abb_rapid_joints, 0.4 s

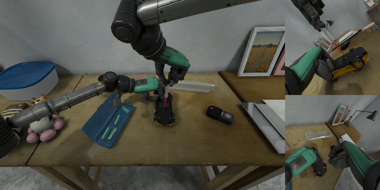R joints 142 9 -114 91 95 -101 132, 551 -42 181, 5 -4 -100, 47 -88 6, 2, tips 15 39 124, 24 57 126, 6 54 125, -10 43 56, -22 41 52. L joints 83 34 -76 79 -40 39 102, 607 -38 50, 11 -59 -80, -11 80 -60, 0, tips 21 -44 80, 17 -50 125, 6 -44 74, -10 -40 66, -22 -39 60. Torso joints 121. Base. Head 5 25. Camera 223 7 417, 74 7 -67, 8 -100 -2
T_ROB_R: MoveAbsJ [142.3,8.9,-114.5,90.5,94.8,-101.2,132.2], vmax, fine, tool0;
T_ROB_R: g_MoveTo 1.8;
T_ROB_R: Set_thumb [15.2,38.7,124.1];
T_ROB_R: Set_index [23.8,56.9,125.8];
T_ROB_R: Set_middle [5.6,54.0,124.9];
T_ROB_R: Set_ring [-10.4,43.1,56.2];
T_ROB_R: Set_little [-21.9,41.4,51.5];
T_ROB_L: MoveAbsJ [82.6,34.5,-76.1,78.9,-40.3,39.4,102.3], vmax, fine, tool0;
T_ROB_L: g_MoveTo 0.0;
T_ROB_L: Set_thumb [21.0,-44.4,80.3];
T_ROB_L: Set_index [16.7,-50.5,125.2];
T_ROB_L: Set_middle [5.8,-43.6,74.1];
T_ROB_L: Set_ring [-9.9,-40.1,66.1];
T_ROB_L: Set_little [-22.3,-39.0,59.6];
Set_torso [120.8];
Set_base [0.0,0.0,0.0];
Set_head [4.6,24.6];

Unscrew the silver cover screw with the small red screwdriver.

T_ROB_R: MoveAbsJ [142.4,6.9,-114.9,90.5,94.5,-102.5,135.6], vmax, fine, tool0;
T_ROB_R: g_MoveTo 0.3;
T_ROB_R: Set_thumb [17.4,47.7,121.1];
T_ROB_R: Set_index [21.7,47.9,122.5];
T_ROB_R: Set_middle [5.8,52.7,123.9];
T_ROB_R: Set_ring [-10.6,43.3,56.0];
T_ROB_R: Set_little [-21.5,41.3,51.4];
T_ROB_L: MoveAbsJ [82.6,34.3,-76.2,78.6,-40.4,39.5,102.2], vmax, fine, tool0;
T_ROB_L: Set_thumb [20.6,-43.8,80.5];
T_ROB_L: Set_index [16.2,-53.1,125.3];
T_ROB_L: Set_middle [5.8,-43.5,74.0];
T_ROB_L: Set_ring [-9.8,-40.0,66.4];
T_ROB_L: Set_little [-22.2,-38.8,60.1];
Set_head [4.5,24.6];
